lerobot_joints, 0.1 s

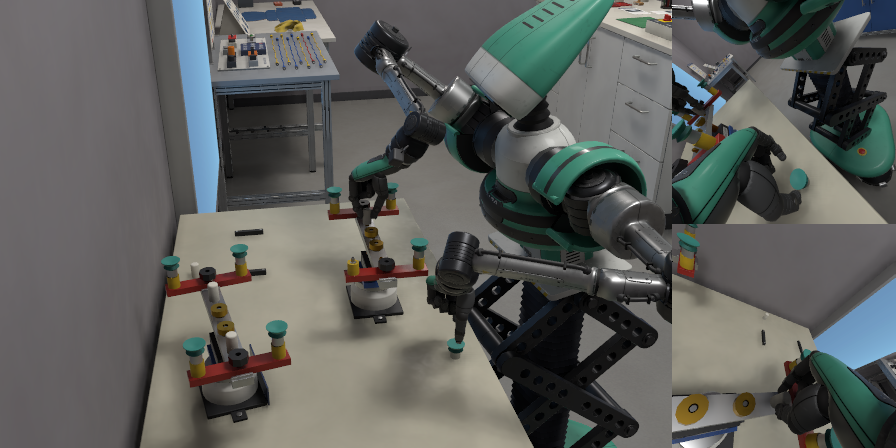R joints 142 24 -106 125 94 -100 133, 393 -59 166, 3 -4 -100, 77 -64 5, 4, tips 10 34 124, 16 59 125, 7 46 62, -10 44 55, -22 42 50. L joints 79 89 -68 128 126 -79 -75, 320 239 68, 0 0 -100, 34 94 0, 29, tips 15 -16 124, 15 -77 125, 7 -43 74, -10 -40 66, -21 -39 59. Torso joints 199. Base. Camera 787 1196 786, -23 -87 -44, -96 27 -3
{"right_j1.pos": 141.8, "right_j2.pos": 24.0, "right_j3.pos": -105.8, "right_j4.pos": 125.4, "right_j5.pos": 94.0, "right_j6.pos": -99.6, "right_j7.pos": 132.8, "right_grip.pos": 4, "right_thumb_x.pos": 9.6, "right_thumb_y.pos": 33.6, "right_thumb_z.pos": 123.6, "right_index_x.pos": 16.0, "right_index_y.pos": 59.0, "right_index_z.pos": 125.2, "right_middle_x.pos": 6.8, "right_middle_y.pos": 45.6, "right_middle_z.pos": 61.9, "right_ring_x.pos": -10.5, "right_ring_y.pos": 43.8, "right_ring_z.pos": 54.8, "right_little_x.pos": -22.5, "right_little_y.pos": 42.1, "right_little_z.pos": 50.0, "left_j1.pos": 78.8, "left_j2.pos": 89.4, "left_j3.pos": -68.4, "left_j4.pos": 127.7, "left_j5.pos": 125.6, "left_j6.pos": -79.1, "left_j7.pos": -74.8, "left_grip.pos": 30, "left_thumb_x.pos": 15.4, "left_thumb_y.pos": -16.3, "left_thumb_z.pos": 124.1, "left_index_x.pos": 15.1, "left_index_y.pos": -77.4, "left_index_z.pos": 125.3, "left_middle_x.pos": 6.6, "left_middle_y.pos": -43.4, "left_middle_z.pos": 74.4, "left_ring_x.pos": -10.0, "left_ring_y.pos": -39.8, "left_ring_z.pos": 65.9, "left_little_x.pos": -21.1, "left_little_y.pos": -39.3, "left_little_z.pos": 59.2, "t1.pos": 198.5, "forward.pos": 0.0, "left.pos": 0.0, "turn_left.pos": 0.0}

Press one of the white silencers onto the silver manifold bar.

{"right_j1.pos": 141.2, "right_j2.pos": 23.7, "right_j3.pos": -106.3, "right_j4.pos": 125.7, "right_j5.pos": 93.3, "right_j6.pos": -99.2, "right_j7.pos": 133.4, "right_grip.pos": 0, "right_thumb_x.pos": 16.6, "right_thumb_y.pos": 49.6, "right_thumb_z.pos": 118.6, "right_index_x.pos": 18.0, "right_index_y.pos": 44.0, "right_index_z.pos": 120.2, "right_middle_x.pos": 6.8, "right_middle_y.pos": 45.6, "right_middle_z.pos": 61.5, "right_ring_x.pos": -10.6, "right_ring_y.pos": 44.2, "right_ring_z.pos": 54.5, "right_little_x.pos": -22.2, "right_little_y.pos": 42.1, "right_little_z.pos": 49.7, "left_j1.pos": 78.8, "left_j2.pos": 89.4, "left_j3.pos": -68.3, "left_j4.pos": 127.7, "left_j5.pos": 125.6, "left_j6.pos": -79.1, "left_j7.pos": -74.7, "left_grip.pos": 30, "left_thumb_x.pos": 15.7, "left_thumb_y.pos": -15.7, "left_thumb_z.pos": 123.9, "left_index_x.pos": 14.7, "left_index_y.pos": -76.9, "left_index_z.pos": 125.2, "left_middle_x.pos": 6.6, "left_middle_y.pos": -43.4, "left_middle_z.pos": 73.7, "left_ring_x.pos": -10.0, "left_ring_y.pos": -39.8, "left_ring_z.pos": 65.9, "left_little_x.pos": -20.9, "left_little_y.pos": -39.6, "left_little_z.pos": 58.7, "t1.pos": 198.5, "forward.pos": -0.2, "left.pos": 0.0, "turn_left.pos": 0.0}
